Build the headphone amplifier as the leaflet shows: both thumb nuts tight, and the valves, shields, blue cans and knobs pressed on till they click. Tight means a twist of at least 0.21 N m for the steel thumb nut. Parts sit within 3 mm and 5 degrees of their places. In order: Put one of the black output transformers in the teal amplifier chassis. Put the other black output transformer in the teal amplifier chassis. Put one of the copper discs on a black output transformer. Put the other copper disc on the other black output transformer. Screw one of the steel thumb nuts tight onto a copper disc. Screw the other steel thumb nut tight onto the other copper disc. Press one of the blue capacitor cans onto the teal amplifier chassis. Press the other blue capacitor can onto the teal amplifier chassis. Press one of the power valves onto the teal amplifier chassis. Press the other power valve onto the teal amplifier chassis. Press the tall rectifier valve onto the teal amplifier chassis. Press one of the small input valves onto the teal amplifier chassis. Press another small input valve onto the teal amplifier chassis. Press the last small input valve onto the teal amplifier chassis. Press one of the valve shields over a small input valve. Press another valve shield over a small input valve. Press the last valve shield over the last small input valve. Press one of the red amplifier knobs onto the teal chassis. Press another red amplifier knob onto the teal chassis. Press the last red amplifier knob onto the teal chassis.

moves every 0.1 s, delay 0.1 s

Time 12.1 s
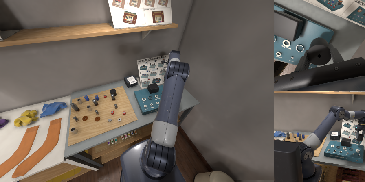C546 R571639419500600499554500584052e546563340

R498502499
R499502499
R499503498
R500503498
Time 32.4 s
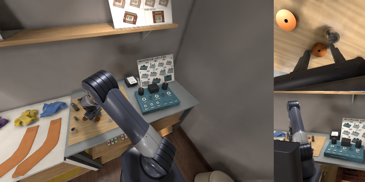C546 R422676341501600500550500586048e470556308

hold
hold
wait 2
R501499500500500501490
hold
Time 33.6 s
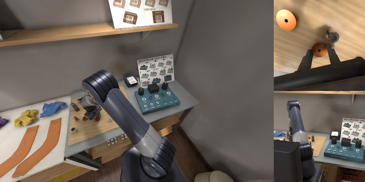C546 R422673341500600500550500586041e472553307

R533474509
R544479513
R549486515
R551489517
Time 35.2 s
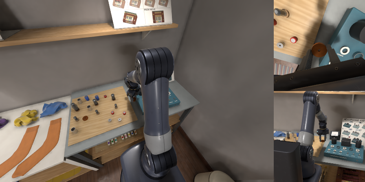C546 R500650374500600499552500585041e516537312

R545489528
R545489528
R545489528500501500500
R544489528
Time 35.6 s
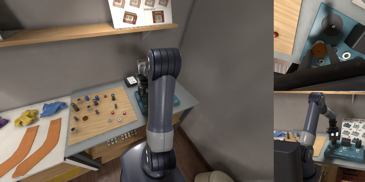C546 R520645386500600499552501585041e524540318

R545489528
R545489528501500499500
R544490528
R544489528
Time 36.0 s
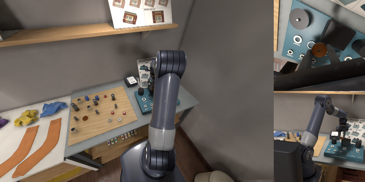C546 R539641399500600499553500585041e532545325

R545489528
R545491528500501500500
R544495527
R540504525
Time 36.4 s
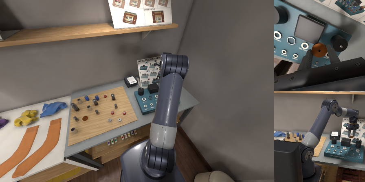C546 R559637412500600499553501585041e541555335

R534512521
R520517512
R508518505
R501510500
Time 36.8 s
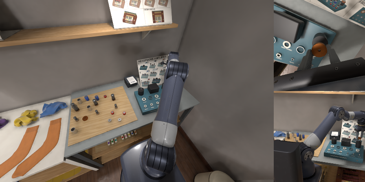C546 R571643419500600499553501585041e546565341

R500503499
hold
hold
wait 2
R498498498
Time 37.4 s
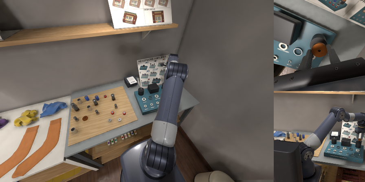C546 R571645419500600499553501585041e546565342

R498498497
hold
R500499499
hold
hold
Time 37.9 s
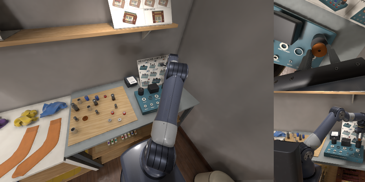C546 R570645419500600499553501585041e546564341

R500501499
R500504499
R500505499
R500504499
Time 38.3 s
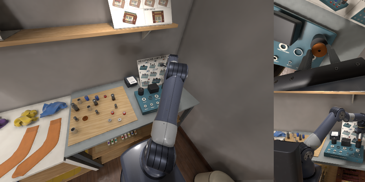C546 R571647419500600499553501585041e546565342

R500504499
R500504499
R500505499
R499505499
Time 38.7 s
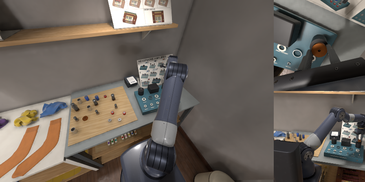C546 R571649419500600499553501585041e546566342

R499505499
R500504499
R500504499
R500504499
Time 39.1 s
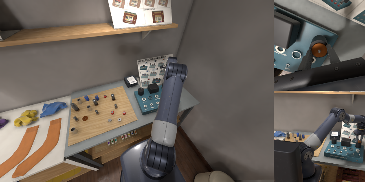C546 R571651419500600499553501585041e546566343

hold
R500499499
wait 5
R500499499500500500512
hold
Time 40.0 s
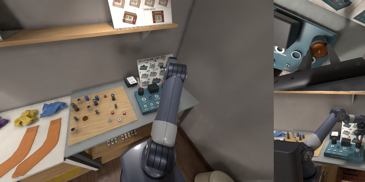C546 R571651419500600499553501585041e546566343

hold
hold
R499497499
R499488498
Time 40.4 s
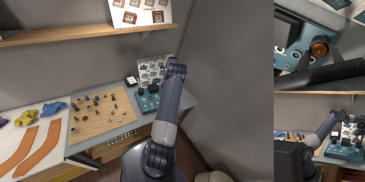C546 R571651419500600499553501585053e546566343

R496478496501500500507
R485473488501501500500
R471474479
R460485473500502500500
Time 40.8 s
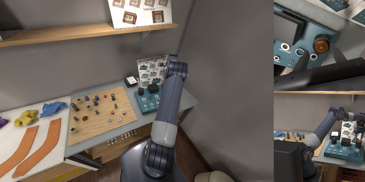C546 R566642416500600500554500584060e542557336

R455498470
R453504469499502500500
R453505470
R452505471500502500500
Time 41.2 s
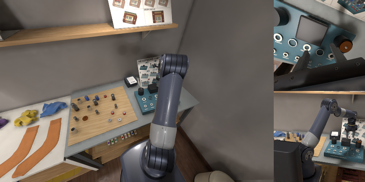C546 R549641405500600500556500583060e535548329

R452505471
R452505472500501501500
R451506474499502501500
R450506475
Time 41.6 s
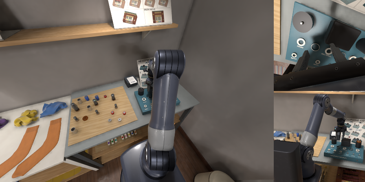C546 R525644391500600500558500581060e523540319

R451506476500502500500
R450505476500502501500
R449505476
R449505477500502501500
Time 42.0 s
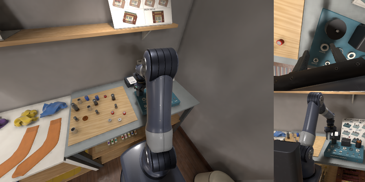C546 R503647381500600500561500580060e515538314

R449506478
R449506479500502500500
R448506479
R449506480499501501500
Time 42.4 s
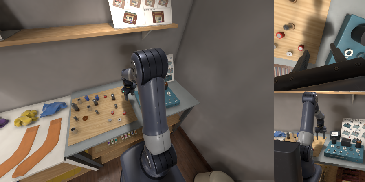C546 R481649372501600500563499578060e505538311

R449505481499502501500
R449505481500502501500
R448506480500502501500
R448506480
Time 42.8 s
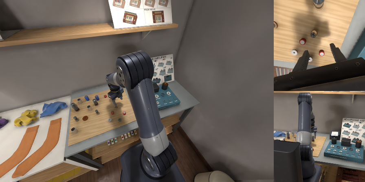C546 R458652363501600500565500576060e495541310

R448505481500501501500
R449505481500502501500
R450505481
R449506481500502501500
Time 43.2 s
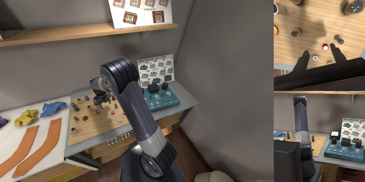C546 R435655355501600500567500574060e482546308

R449506481
R449505481500501500500
R450507481499502500500
R453512482
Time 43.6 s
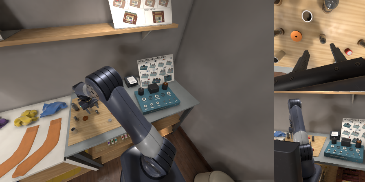C546 R415657348501600500568499573060e473553307

R460516484500501501500
R475518490
R489517496
R498510499
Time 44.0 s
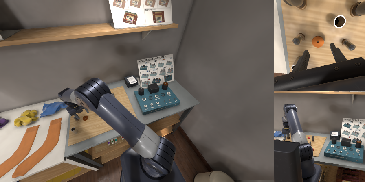C546 R397665342501600500570499572060e460564306

hold
hold
hold
hold
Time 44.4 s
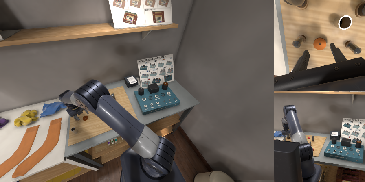C546 R397667341501600500570500572060e460565306

hold
R502499500
R503499501
hold
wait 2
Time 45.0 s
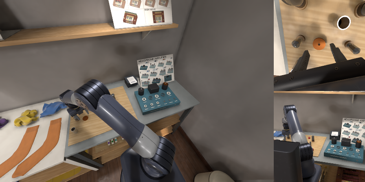C546 R397667342500600500570500572060e460565306

R501507500
R500516501
R500519501
R500517501
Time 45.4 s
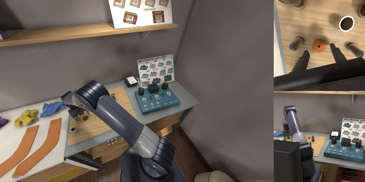C546 R397673342501600500570500572060e459568307

R501511500
R501506500
hold
hold
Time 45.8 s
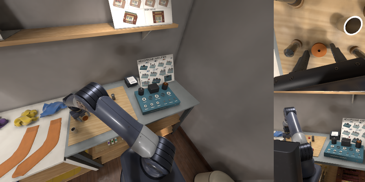C546 R397676342501600500570500572060e457570308

R501499499500501500474
hold
hold
hold
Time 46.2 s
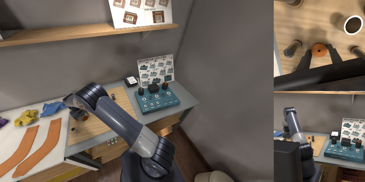C546 R397676342501600500570500571041e457570308

hold
hold
R501499500500500501491
hold
hold
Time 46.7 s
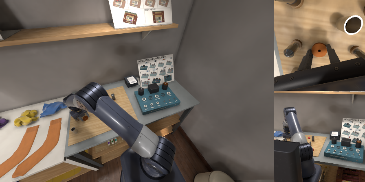C546 R397676342500600499570500571041e458570308

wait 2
R501490500
R503479500
R510467501
R519461503
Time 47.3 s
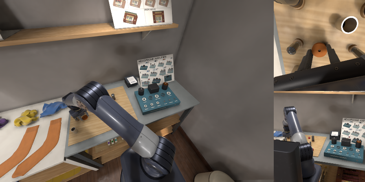C546 R398671342500600500570500571041e461565307

R532465507500502499500
R542475509500503499500
R548484511500502500500
R550489513500502500500
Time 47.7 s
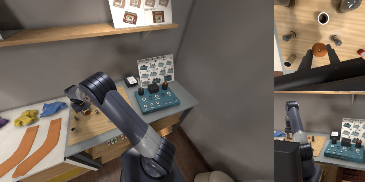C546 R412657346500600500572500569041e473552306

R550492516500503500500
R549492518500503499500
R548491520500503499500
R549491521500503500500
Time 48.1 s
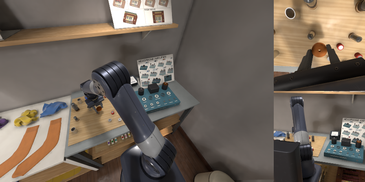C546 R431655352500600500575500567041e482546307

R548492523500503500500
R546492524501503499500
R545492526501503499500
R546492527500502500500
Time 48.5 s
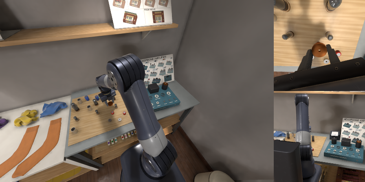C546 R454651363500600500578500563041e496541310

R545491527500502500500
R545492528500503499500
R544492528500503499500
R544492528500503500500
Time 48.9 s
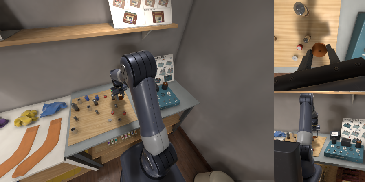C546 R473648376500600499580500560041e505540314

R544492528501503500500
R544492529501503500500
R543492528500503499500
R543492527500503499500
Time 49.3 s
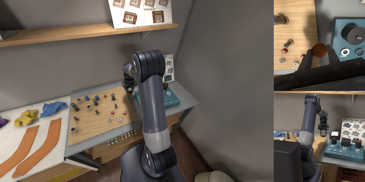C546 R492644388500600499583501556041e512542320

R542493526
R539496524501502500500
R527502517
R515508509500501500500
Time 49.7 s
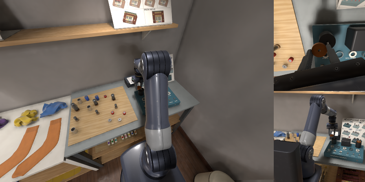C546 R507642398500600500584500554041e517544324

R506506503
R502502501
hold
R500499499
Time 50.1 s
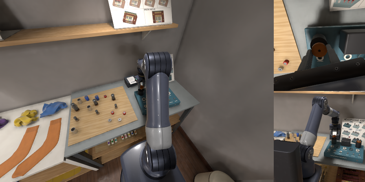C546 R511645401500600499585500553041e519546327

hold
hold
R500499499
R499499498
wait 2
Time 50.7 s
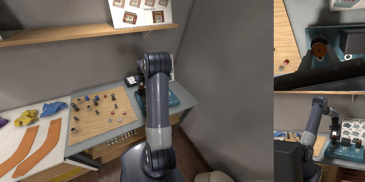C546 R511645400500600500585500553041e519546327

hold
R501500499
R501503499
R501505499
R501505499
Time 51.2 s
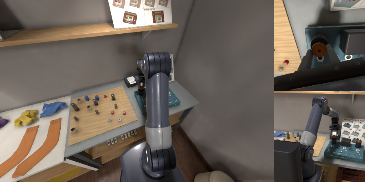C546 R511646400500600499585500553041e519546327

R501504499
R501505499
R500505499
R500505499
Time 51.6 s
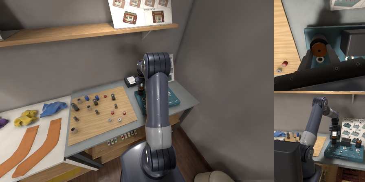C546 R511649400500600499585500553041e519547328

R500505499
R501505499
R501504499
R500504499
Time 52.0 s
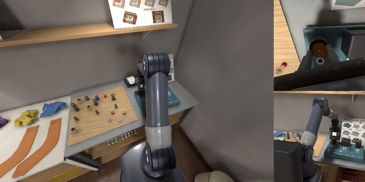C546 R511651400500600499585500553041e519548329

R500503499
R500499499
hold
hold
hold
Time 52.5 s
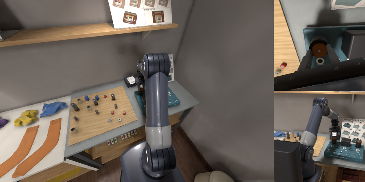C546 R511651400500600499585500553041e519548329

hold
hold
R501499500500500500512
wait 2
R500500499
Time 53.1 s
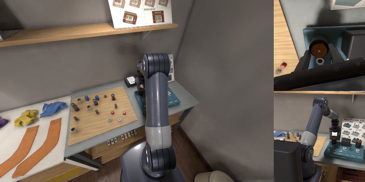C546 R511651400500600499585500553053e519548329

R500498499
R500490499
R498480497501500500493
R488477486500497500500
R477481475500494500500
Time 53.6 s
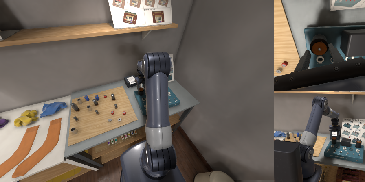C546 R510646399500600500585500553048e518545325

R468493467500492500500
R465505463500492500500
R464511462500491500500
R464513463500491500500
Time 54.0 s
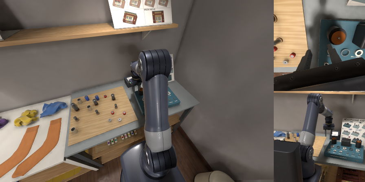C546 R496644385500600500578500563046e512539315

R464514463499491500500
R464514462499491500500
R464513463500491501500
R465514464500491501500
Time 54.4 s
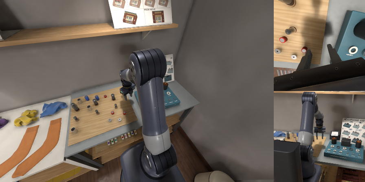C546 R480650369501600500568499573046e506537309

R464514463500491501500
R465514463499491501500
R464514463499491500500
R465514464500491500500
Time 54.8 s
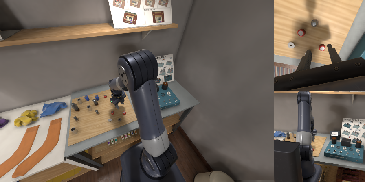C546 R464657353501600500557500582046e498538305

R466514465500492501500
R470515468499493501500
R479516478499495501500
R490515489500497501500
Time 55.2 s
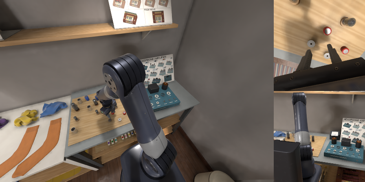C546 R451663340501600500548500588046e491539303

R497509495
hold
hold
hold
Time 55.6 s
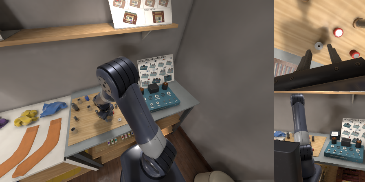C546 R448667337500600500546500589046e487541303

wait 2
R501499501
hold
R502500501
hold
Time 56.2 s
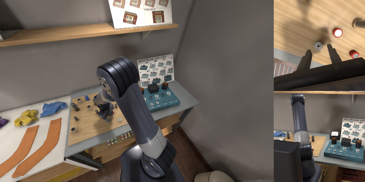C546 R448667337500600500546500589046e487541303

hold
R500507498
R499515498
R499518498
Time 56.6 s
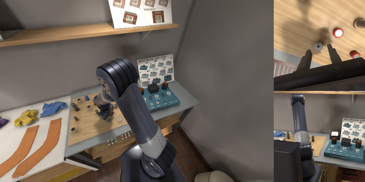C546 R448669337500600500546500589046e487542304

R500516499
R501511499
R501505500500500500500
R501502500
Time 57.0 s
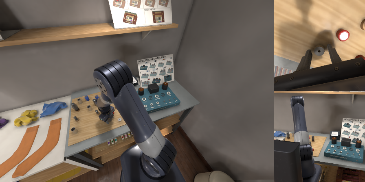C546 R448676337500600500546500589046e483546307

hold
hold
R501499500500500500470
hold
hold
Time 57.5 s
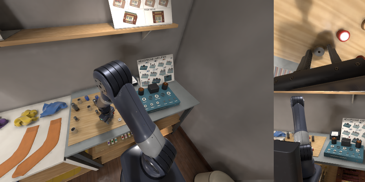C546 R448676337500600500546500589036e482546307

hold
hold
hold
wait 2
R502490500
